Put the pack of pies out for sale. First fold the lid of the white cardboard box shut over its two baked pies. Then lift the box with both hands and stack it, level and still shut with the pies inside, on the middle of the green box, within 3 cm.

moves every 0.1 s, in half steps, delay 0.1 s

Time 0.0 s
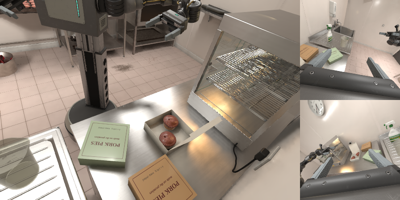C543 R397554413586507449451538422110e286584437 L514561416427529438434494575110e547543527

hold
R500504500 L500504500
R500514500e500514500 L500514500e500514500
R500526500e500526500 L500526500e500528500
R500538500e500538500 L500538500e500538500
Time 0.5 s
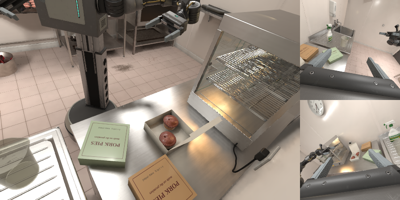C543 R397556413586507449451538422110e286585438 L514563416427529438434494575110e547544527

R498548499e501550503 L500548500e500542500
R500552500e500556504 L500552500e500544500
R500544500e499546502 L500544500e500540500
R499538502e500540500 L497538501e500538500
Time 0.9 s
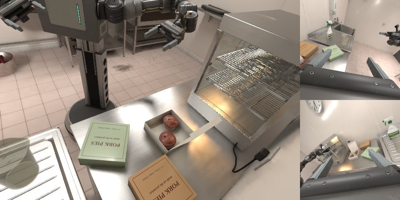C543 R397565413586507449451538422110e286595438 L514572416427529438434494575110e547552527

R499538502e500538500 L499536502e500538500
R500536500e500536500 L500536500e500538500
R498534499e498534499 L500534500e500536500
R500538500e498538499 L500538500e500538500
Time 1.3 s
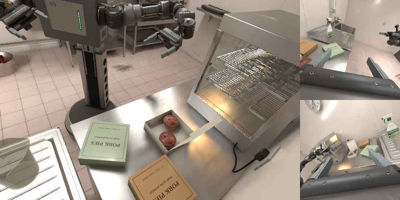C543 R397574413586507449451538422110e286604438 L514581416427529438434494575110e547560527

R500540500e500540500 L500540500e500540500
R500538500e500538500 L500538500e500538500
R500536500e500536500 L500536500e500538500
R499536502e501534498 L499534502e500536500
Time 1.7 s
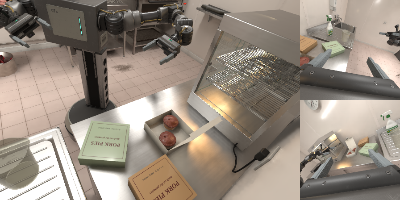C543 R397583413586507449451538422110e286612438 L514589416427529438434494575110e547569527

R499536502e501536498 L499536502e500538500
R500538500e500538500 L500538500e500540500
R498530499e499530497 L498530499e500536500
R498518499e500516496 L500518500e500528500
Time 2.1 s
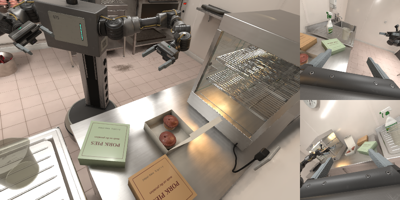C543 R397590413586507449451538422110e286620438 L514597416427529438434494575110e547577527

Re499504497
hold
hold
hold
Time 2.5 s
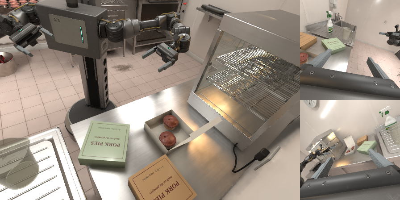C543 R396591413586507449451538422110e286621437 L514598416427529438434494575110e547580527

R500502500
R507506499500500500489 L503502488500496500487
R520516496501500503500 L513504469499484502500
R537528489502500505465 L527506440499470502460
R558540482504500506500 L541506411500456504500
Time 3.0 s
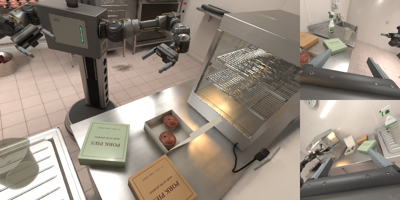C543 R397592413586507449451538422110e288622437 L514598415428529437432494573110e548581526

R573552478505502507460 L554506389502446510460
R585560477505502509469 L566504379505438512464
R589562477504502511460 L572502379510436512460
R589564477505502512468 L575498383517438511464
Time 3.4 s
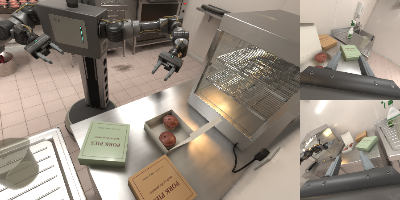C543 R413603409585514449448537423048e303629433 L525600392456527415410488542047e551583516

R585562477506502510466 L576494390521442508468e511520383
R580558477505502509500 L576492399522446504500e505540367
R575554479503502508500 L575490410524450501500
R570550481503500508500 L574490421527452500500
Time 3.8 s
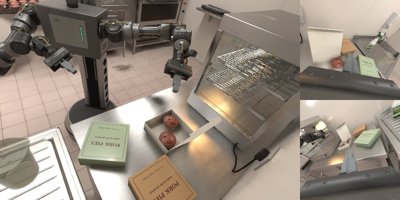C543 R431616404583522449444536425000e320637432 L541599369491538408402480501000e553587493

R565546481504500506500 L570494430529456496500
R565546481504502506500 L566494430530460493500
R564546482505502509500 L566486425530460488500
R557540483 L561482434528460485500
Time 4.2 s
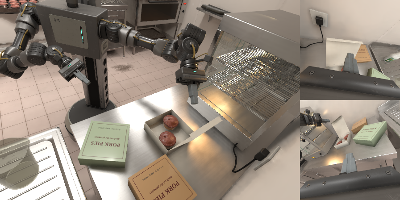C543 R444625400582527449443535426000e333641433 L555597355516553417406483471000e543598454

R546530489502500505500 L548482452520468486500
R528520493 L531488473514478489500
R512506497 L517494488
hold
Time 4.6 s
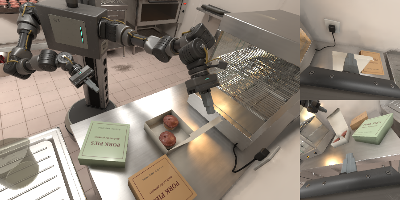C543 R456634397580533450440534427000e342640434 L567595342540564435415499447000e530586436

hold
hold
L509510487
L521522470
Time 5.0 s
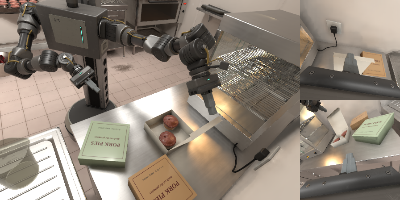C543 R457634397580533450440534427000e342641434 L568594341542564436416500445000e529586436

L531536455
L536542449
L530544461
L513540482
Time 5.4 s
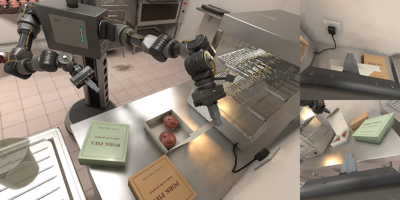C543 R457634397580533450440534427000e342641434 L574602333541565436416500445000e525584431

L493524510
L479506534498500499500
L466492552496500498500
L455492565494500495500
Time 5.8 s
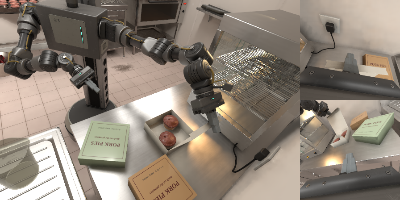C543 R457634397580533450441534427000e342641434 L574607333542564436416500445000e528590433

L449496573490500493500
L445506576490502493500
L448518575492502494500e544520573
L446530574495502497500e544500575
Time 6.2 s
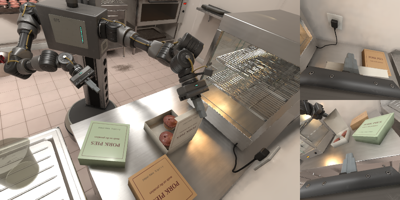C543 R456634397580533450441534427000e342641434 L563605348545557431416500445000e539599446

L448544570500504500500e536486571
L451558568505506503500
L457570561513508509500
L460580554519512511500
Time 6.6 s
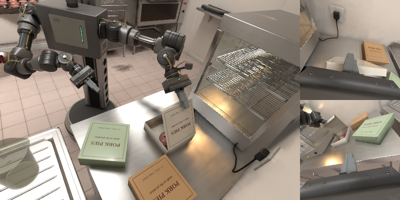C543 R456634397580532450441534427000e342641434 L553611362545554429415500447000e547598462

L466584548524512514500
L470584543527512513500
L478580532527512513500
L484574519522512513500
